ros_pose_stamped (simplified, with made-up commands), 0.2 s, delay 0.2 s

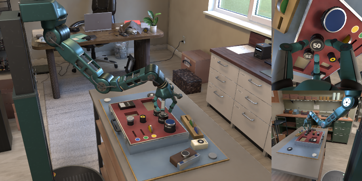R 550 -292 126, 0 0 -100, -100 0 0, 54, tips 0 -35 152, 30 18 152, -31 18 152. Base. Camera 15 -1437 885, 28 85 -45, 95 -32 -1
pose: {position: {x: 0.5502, y: -0.2919, z: 0.1260}, orientation: {x: -0.708, y: 0.706, z: 0.000, w: 0.002}}
gripper: {position: 0.0537}
thumb: {thumb_x: 0.0000, thumb_y: -0.0347, thumb_z: 0.1523}
index: {index_x: 0.0304, index_y: 0.0176, index_z: 0.1524}
middle: {middle_x: -0.0309, middle_y: 0.0178, middle_z: 0.1524}
base: {forward: 0.0000, left: 0.0000, turn_left: 0.000}

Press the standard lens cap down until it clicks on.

pose: {position: {x: 0.5502, y: -0.2916, z: 0.1257}, orientation: {x: -0.706, y: 0.708, z: 0.003, w: 0.003}}
gripper: {position: 0.0530}
thumb: {thumb_x: 0.0000, thumb_y: -0.0340, thumb_z: 0.1523}
index: {index_x: 0.0290, index_y: 0.0170, index_z: 0.1524}
middle: {middle_x: -0.0290, middle_y: 0.0173, middle_z: 0.1525}
